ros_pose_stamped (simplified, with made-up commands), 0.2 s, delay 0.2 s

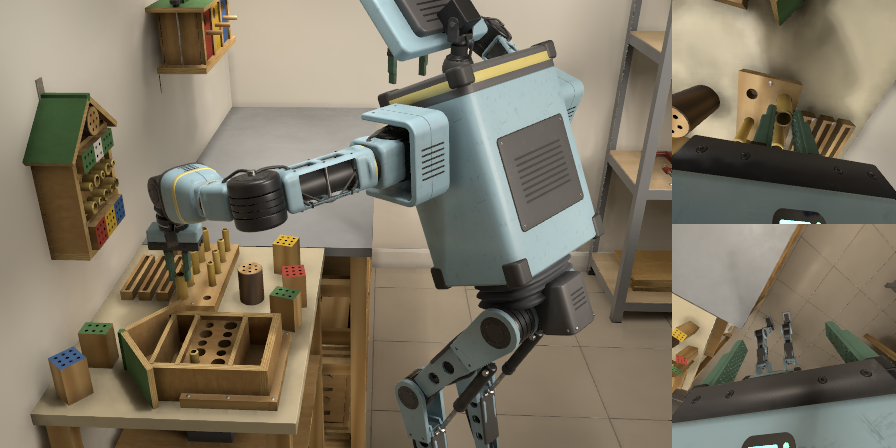R 399 -166 1175, 0 0 -100, 0 -100 0, 110. L 388 595 868, -1 1 -100, 73 68 0, 23. Base. Camera -837 1251 1665, 66 -61 -45, -68 -73 -1
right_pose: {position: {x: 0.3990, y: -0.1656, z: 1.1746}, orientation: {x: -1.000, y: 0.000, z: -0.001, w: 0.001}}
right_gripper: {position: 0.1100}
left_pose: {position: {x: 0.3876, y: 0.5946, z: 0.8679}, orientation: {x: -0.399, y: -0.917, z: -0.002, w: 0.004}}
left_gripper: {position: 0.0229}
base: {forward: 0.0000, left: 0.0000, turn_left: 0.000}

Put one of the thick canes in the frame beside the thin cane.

right_pose: {position: {x: 0.3988, y: -0.1657, z: 1.1744}, orientation: {x: -1.000, y: 0.000, z: -0.001, w: 0.001}}
left_pose: {position: {x: 0.3866, y: 0.5958, z: 0.9034}, orientation: {x: -0.399, y: -0.917, z: -0.002, w: 0.004}}
left_gripper: {position: 0.0012}
